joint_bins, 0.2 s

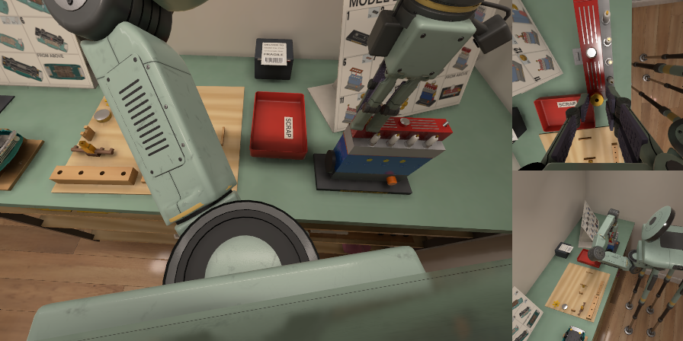R joints -26 118 54 119 47 103 0, 436 -227 202, 0 0 -100, -95 31 0, 28. Torso joints 557. Base. Head -8 61. Camera 221 -9 448, 48 -7 -88, -15 -99 0

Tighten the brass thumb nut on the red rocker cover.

127 128 129 129 128 126 44 59 129 128 128 128 128 128
